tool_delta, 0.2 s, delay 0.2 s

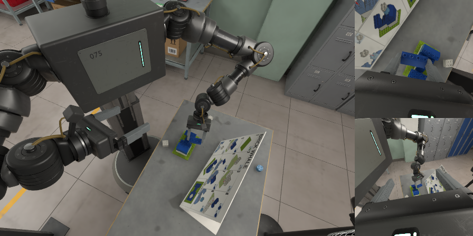R -116 386 266, 63 31 71, 77 -22 -60, 110. L 114 805 435, -9 91 -40, -98 0 21, 63. Base. Camera 1715, 2 82 57, 100 -3 0

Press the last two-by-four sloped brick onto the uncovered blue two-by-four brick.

R500500500 L489543521488504525490 B500500500
